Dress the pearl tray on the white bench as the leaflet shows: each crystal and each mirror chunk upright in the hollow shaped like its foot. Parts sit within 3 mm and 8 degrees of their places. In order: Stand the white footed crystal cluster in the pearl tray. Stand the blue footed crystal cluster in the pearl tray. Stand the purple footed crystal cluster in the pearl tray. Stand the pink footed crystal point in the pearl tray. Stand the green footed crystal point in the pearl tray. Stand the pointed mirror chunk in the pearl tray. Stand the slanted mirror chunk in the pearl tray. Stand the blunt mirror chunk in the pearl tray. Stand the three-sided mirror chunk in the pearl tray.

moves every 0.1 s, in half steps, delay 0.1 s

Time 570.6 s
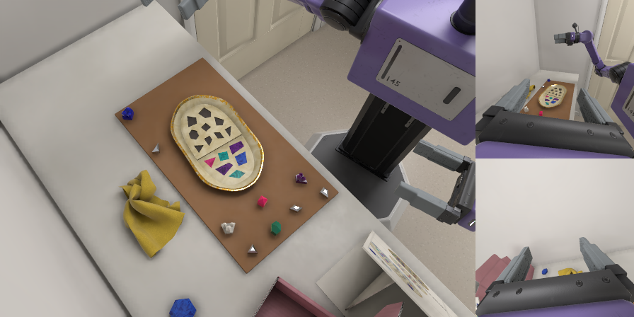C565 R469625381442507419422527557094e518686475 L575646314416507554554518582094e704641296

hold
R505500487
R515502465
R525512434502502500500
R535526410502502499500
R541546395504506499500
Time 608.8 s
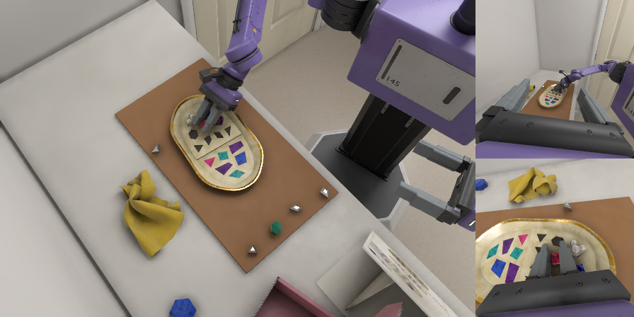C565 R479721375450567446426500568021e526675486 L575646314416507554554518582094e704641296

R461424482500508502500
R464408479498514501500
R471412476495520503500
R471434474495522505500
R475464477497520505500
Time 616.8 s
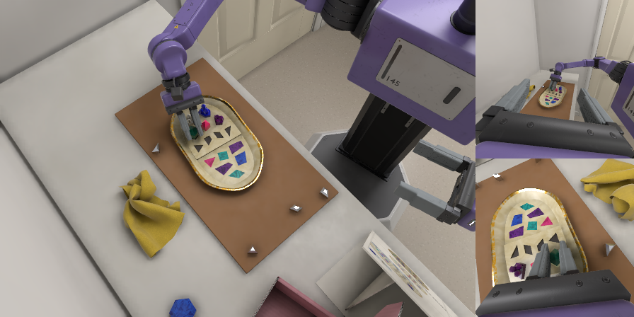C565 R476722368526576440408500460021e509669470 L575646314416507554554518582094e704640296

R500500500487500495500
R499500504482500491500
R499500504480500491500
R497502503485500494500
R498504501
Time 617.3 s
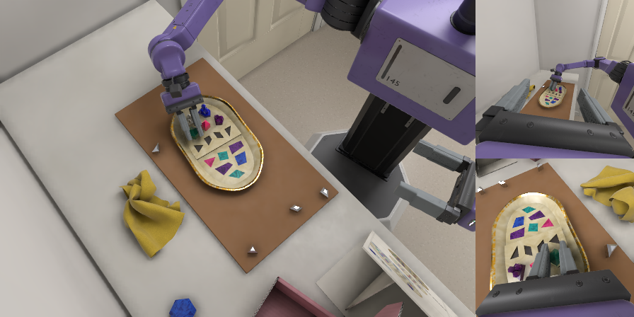C565 R476722368529568433408500460021e510669471 L575646314416507554554518582094e704640296

hold
hold
hold
R500502500500500500510
R500502500500500500507
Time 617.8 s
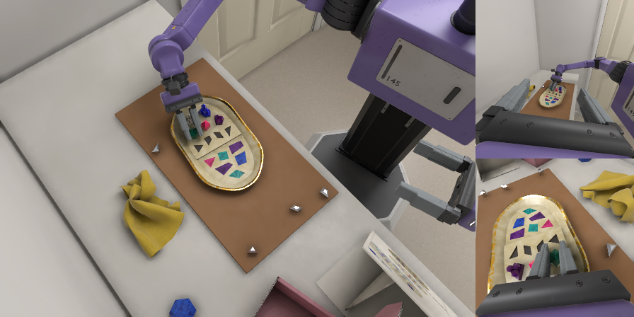C565 R476722368530566431408500460021e510670471 L575646314416507554554518582094e704640296

hold
hold
R500486500
R500464500502502500500
R488450497512514503500
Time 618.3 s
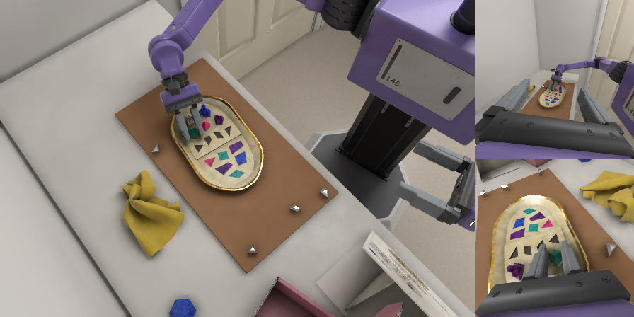C565 R476721368530566431408500460028e510670471 L575646314416507554554518582094e704640296

R473452493525532508500
R457466489536546511500
R451478490543554511500
R449490489546558507500
R447498491549560504500
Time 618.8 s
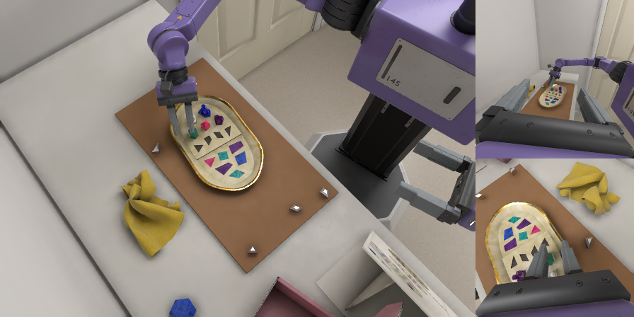C565 R469714367508581442401501487028e509668470 L575646314416507554554518582094e704640296

R447502491549560500500
R447506491549560496500
R449512489546556491500
R447520489542552490500e461474402
R455520489531540491500e471484417
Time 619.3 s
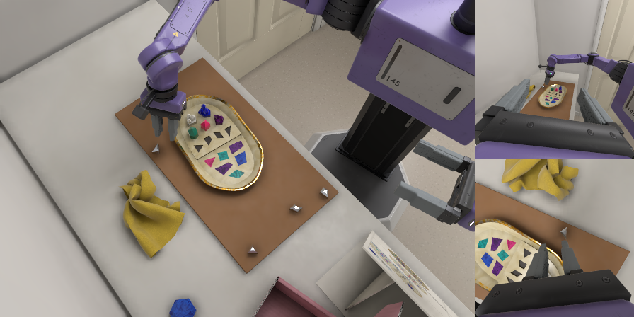C565 R458715365493596474405501530028e501661456 L575646314416507554554518582094e704640296

R473516493518524494500e484490447
Re495496480
hold
hold
hold
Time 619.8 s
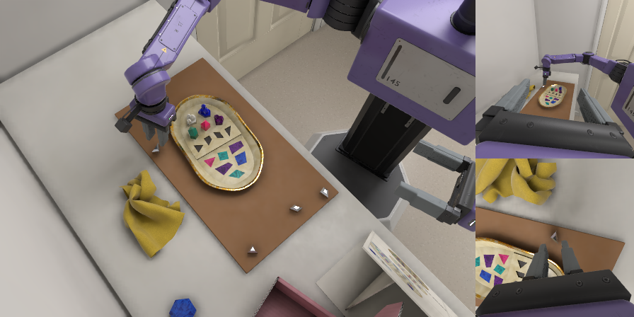C565 R453717364493599486410500544028e497659445 L575646314416507554554518582094e704640296

hold
R498520493
R495538488
R495550488
R496548493
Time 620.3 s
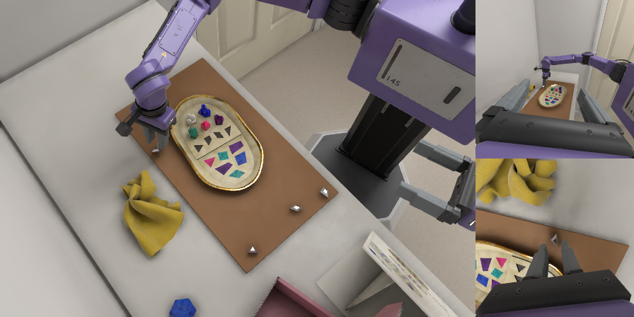C565 R452721362493599486410500544028e497659444 L575646314416507554554518582094e704640296

R499532498
hold
hold
hold
hold
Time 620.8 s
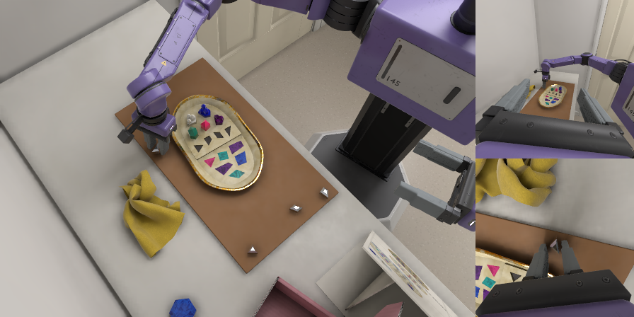C565 R452726362493599486410500544028e496661442 L575646314416507554554518582094e704640296

R500500500500500500492
hold
R500500500500500500492
hold
R500500500500500500494
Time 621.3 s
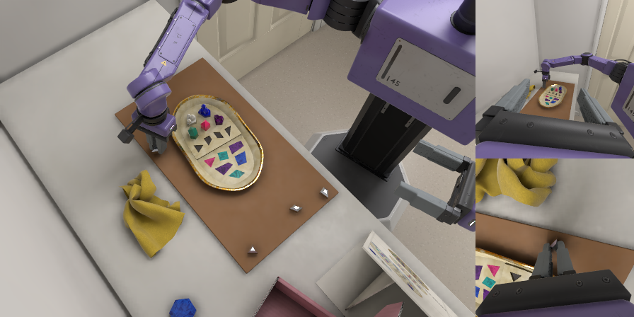C565 R452726362493599486410500544014e496661442 L575646314416507554554518582094e704640296

hold
R502500500500500500494
hold
R500500500
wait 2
R504478501500510500500
R510458502502522500500
R517450504501542502500
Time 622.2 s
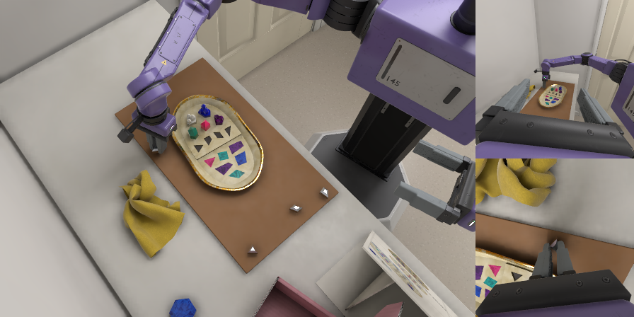C565 R452725362493599486411500546014e496660442 L574647314416507554554518582094e704640296

R525458508503558503500
R529470509503570503500
R531476510504574501500
R533482510504574501500
R534484511504574501500
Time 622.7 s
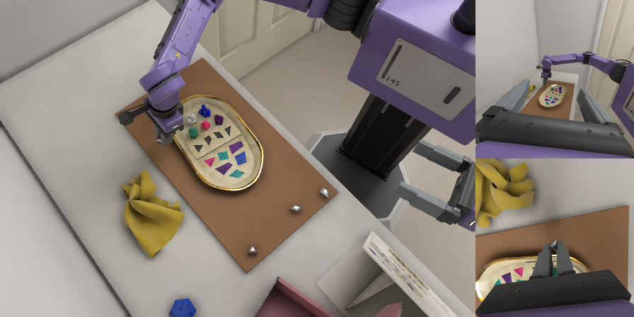C565 R458717364486599493441497581014e497658445 L575646314416507554554518582094e704640296

R534486513504574501500
R536488511504574501500
R536492511504574501500
R536492511504574499500
R538492512504574499500
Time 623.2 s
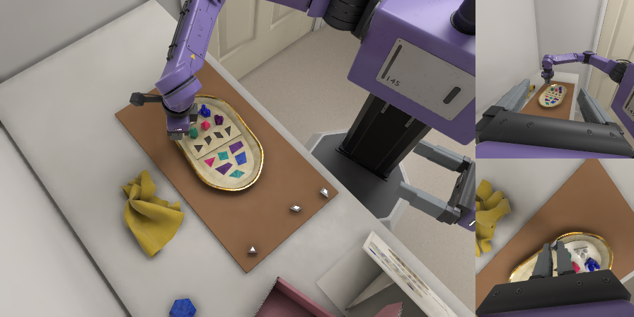C565 R466714366484599504494495600014e497657445 L575646314416507554554518582094e704640296

R538494512504576499500
R540494512504576499500
R541496510505574497500
R543496511503574497500
R543496511503574497500
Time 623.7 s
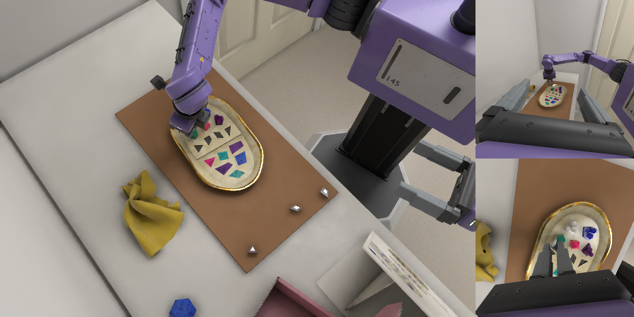C565 R474713368491599514548492587014e497656443 L575646314416507554554518582094e704640296

R543498511503574497500
R545498511503574497500
R547500510501574496500
R547500510501574496500
R549502508501574496500
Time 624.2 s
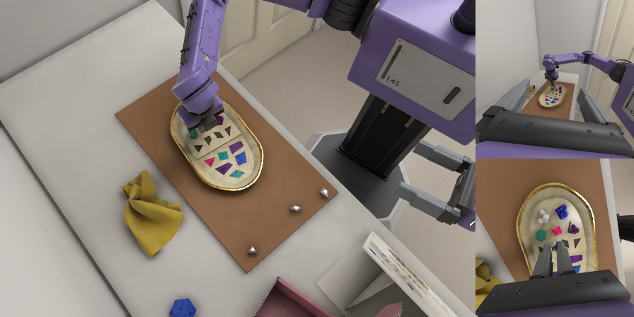C565 R484712371502598518587490548014e497657443 L575646314416507554554518582094e704640296

R553504509501574494500
R557508510501570496500
R559512511501560496500
R543510509499540498500
hold
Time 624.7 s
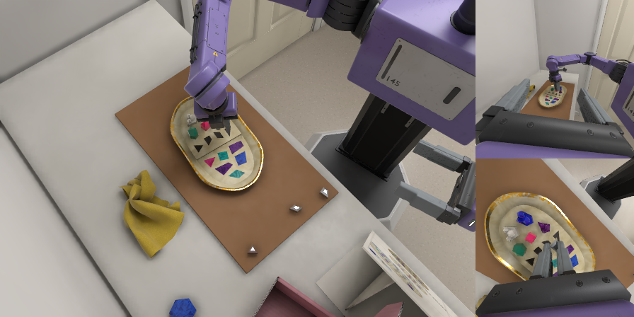C565 R496714373513598514599487499014e498660448 L575646314416507554554518582094e704640296

hold
hold
hold
R500516500
R498534501
R498546501
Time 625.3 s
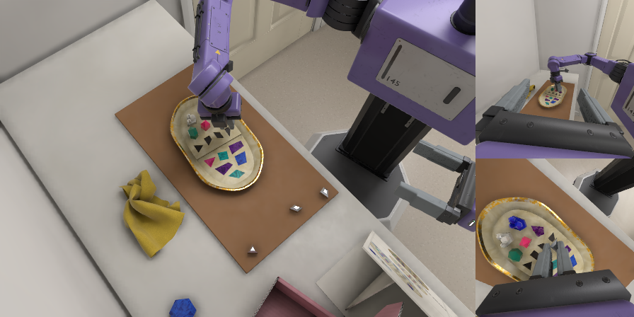C565 R497715373514598513599486494014e498660450 L575646314416507554554518582094e704640296

R500546502e498516500
R500536502
R500524502500500500500
R496512501
R494506500
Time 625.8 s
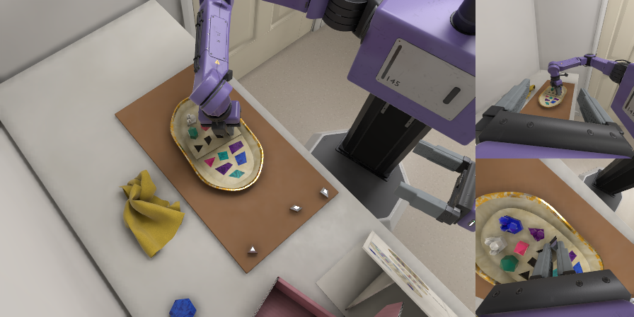C565 R497724373514598513599486494014e498663450 L575646314416507554554518582094e704641296

R496502501502500507500
R498502500502500515500
R498502500503500521500
R500506498503500521500
R500504498502500515500
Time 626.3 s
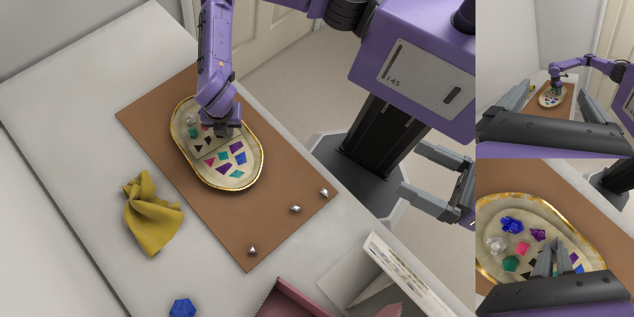C565 R497724374508599514600493494014e498663449 L575646314416507554554518582094e704640296

R502504499502500509500
hold
R500504500
R500502500
hold
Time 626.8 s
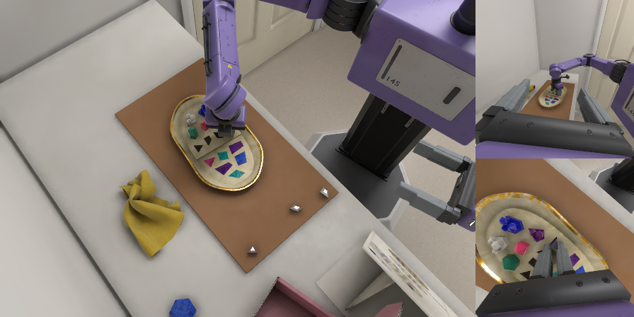C565 R497725373501599516600500494014e498663448 L575646314416507554554518582094e704640296

hold
R500502500500500498518
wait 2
R500502500500500500500
R502498500
R507480496504490501500
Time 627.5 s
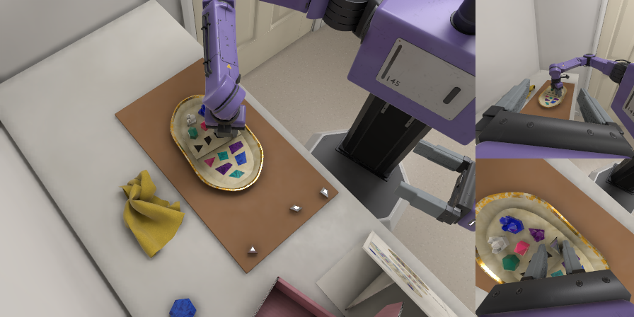C565 R497725373501599516600500494032e498663448 L575646314416507554554518582094e704640296

R514462487508476500500
R523456475514456501500
R531464465518440502500
R537474460521430505500
R540480456521426507500
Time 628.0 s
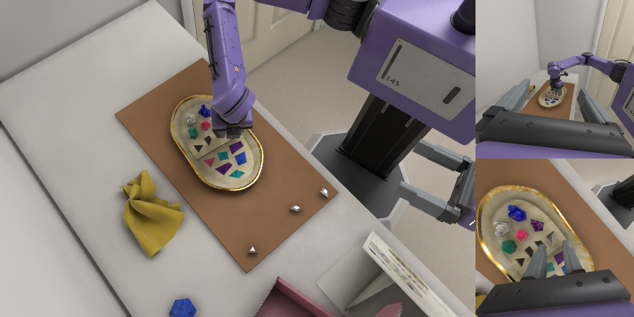C565 R500719370496597522599500516032e496659441 L575646314416507554554518582094e704640296

R540484456520426509500
R540486454520424511500
R537488451517424513500
R537492450517426515500
R538492448514426518500
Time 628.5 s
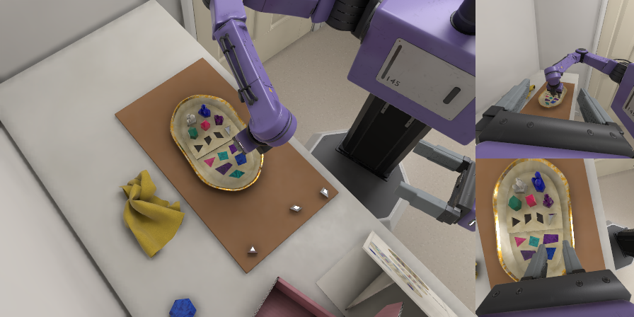C565 R509715360474592529574500567032e496651422 L575646314416507554554518582094e704640296

R540492446512426519500
R541494444509424521500
R542494440507424520500
R544496439505426522500
R547496435501426521500
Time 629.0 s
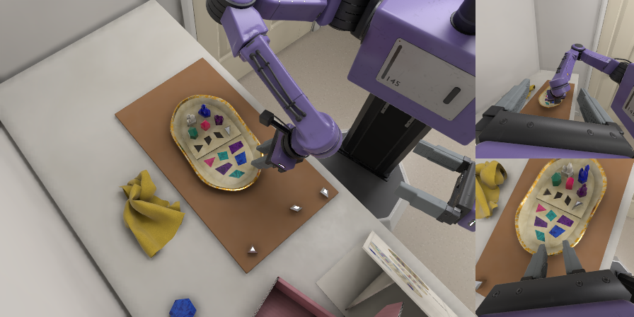C565 R517714348448584515527500596032e501643406 L575646314416507554554518582094e704640296

R552498433499426520500
R555500429497424520500
R560502424495424521500
R563504421491426520500e520502460
R564508423490438516500
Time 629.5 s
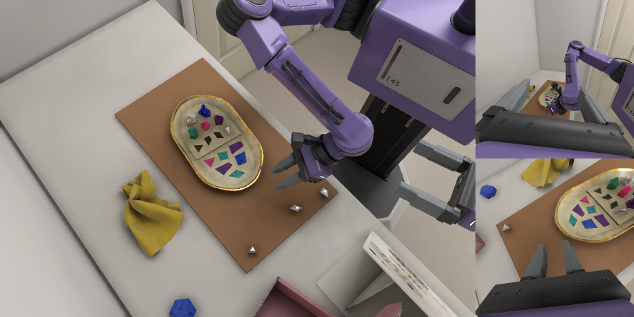C565 R528714333435574481471499596032e507639395 L575646314416507554554518582094e704640296

R560512432493452511500
R542510455495472505500
hold
hold
hold
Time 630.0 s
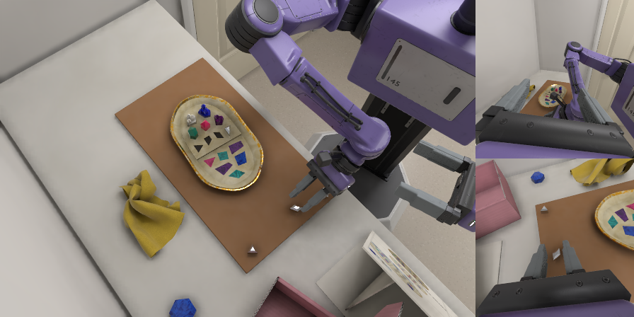C565 R540715320440567457441499581032e511641387 L575647314416507554554518582094e704640296

hold
R493518494
R488536491
R488548491
R493548496
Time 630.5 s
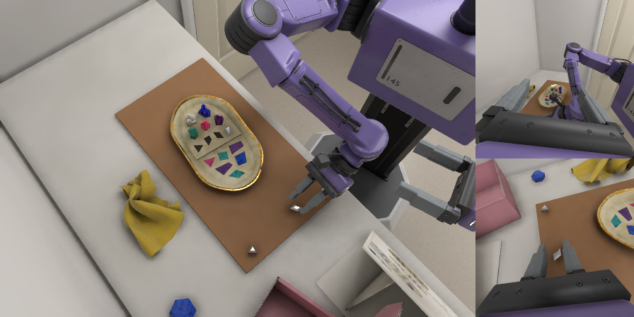C565 R539718320440567456441500581032e511642386 L575646314416507554554518582094e704641296

R498532500
hold
hold
hold
R500500500500500500491
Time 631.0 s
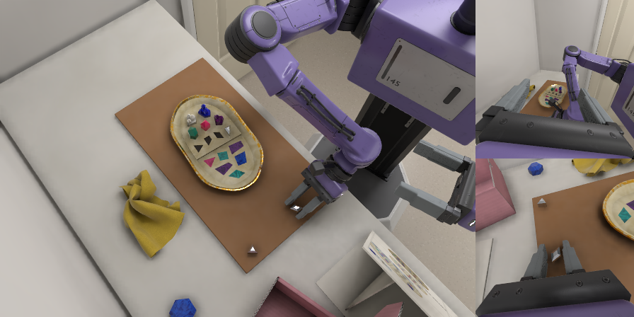C565 R538724319440567457441500581032e511646384 L575646314416507554554518582094e704640296

hold
R500500500500500500491
hold
R500500500500500500492
hold
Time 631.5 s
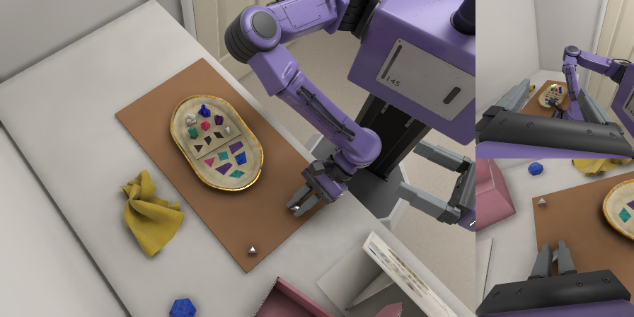C565 R538724319440567457441500581017e511646384 L575646314416507554554518582094e704641296

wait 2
R494476507
R485456517500506500500
R461442540501516496500
R434444566500526494500
R412454587500534492500
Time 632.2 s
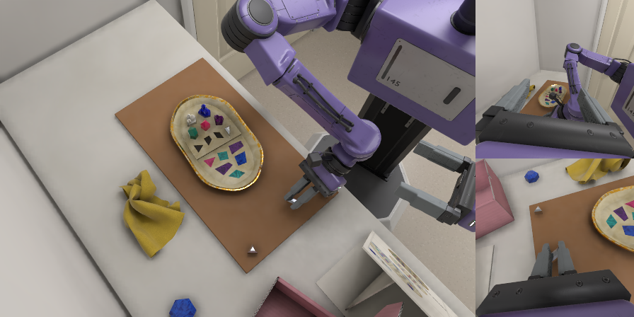C565 R535719322439568458444500583016e509643389 L575647314416507554554518582094e704641296

R401466601500538492500
R395478606500540492500
R393484607500540492500
R391490605500540492500
R390496602498540491500
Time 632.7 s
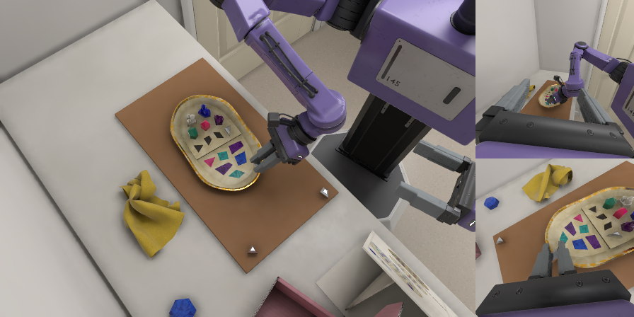C565 R515711342435572475467504594016e499641415 L575646314416507554554518582094e704641296

R391504599498536493500
R396508594497530495500
R419512587499522496500
R442512574500514498500
R470510548
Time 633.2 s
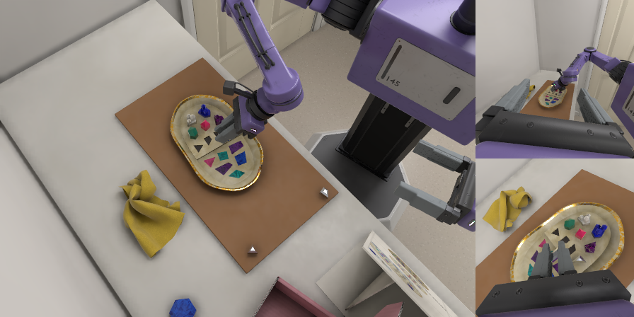C565 R491712365435576489492507599016e498650445 L574646314416507554554518582094e704641296

hold
hold
hold
R500500502500502500500
R500500502
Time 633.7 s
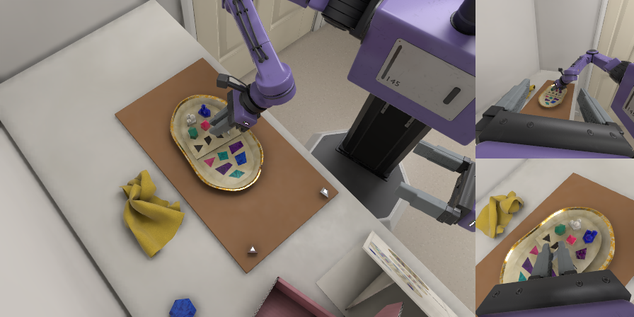C565 R488713369435575491494507600016e500655453 L575647314416507554554518582094e704641296

hold
R498500500
R493508496
R489516495
R494530500
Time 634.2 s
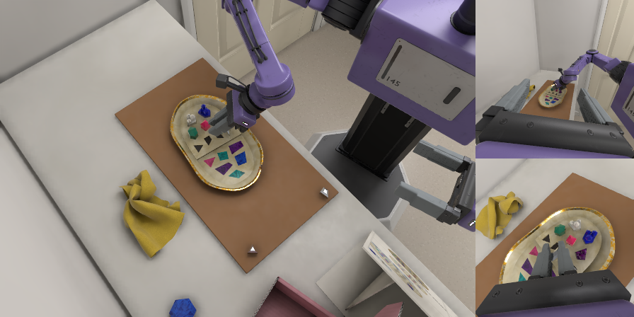C565 R488713369435575492495507600016e500655452 L575646314416507554554518582094e704641296

R504538509
R511536515
R513528516
R508522510
R502518507
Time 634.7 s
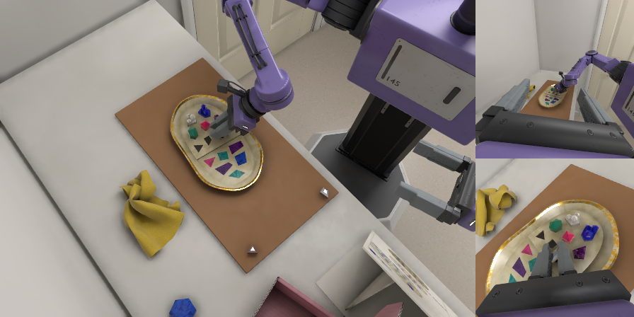C565 R488720371435575492495507600016e500657453 L575646314416507554554518582094e704641296

R497510505
R493504504
R495502505504500507500
R498502501507500514500
R502502500510502519500
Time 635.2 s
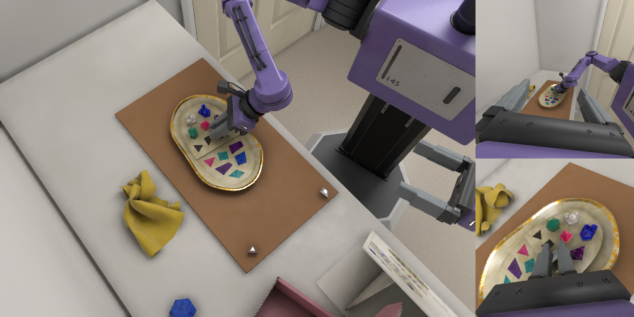C565 R488722372433574492495506600016e500658453 L575646314416507554554518582094e704641296

R505504497510502519500
hold
R502504499504500507500
hold
hold
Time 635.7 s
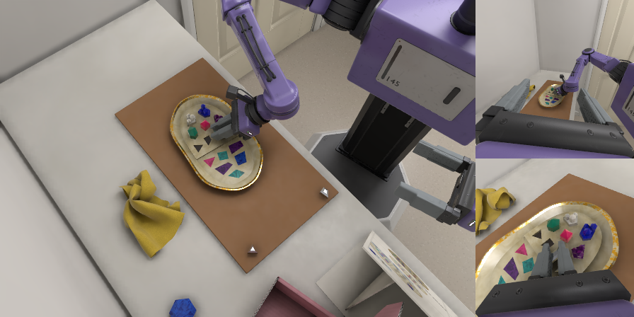C565 R488723372426567497495500600016e498653444 L575647314416507554554518582094e704641296

hold
R500500498500500500512
hold
hold
R500500500
R500496500
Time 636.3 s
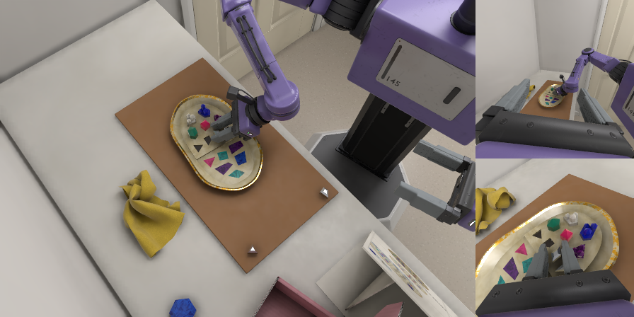C565 R488723371426567497495500600028e497652443 L575646314416507554554518582094e704641296

R500476500
R499454496498496500500
R494452466500482500500
R492464432500466500500
R498482409500446500500
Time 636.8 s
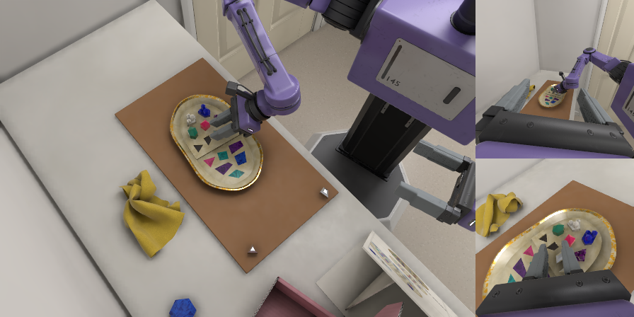C565 R488717370426567494492500600028e498652446 L575646314416507554554518582094e704641296

R510492402500432498500
R523498409500422498500
R532500419500420500500
R542500432498420500500
R550500440498420500500
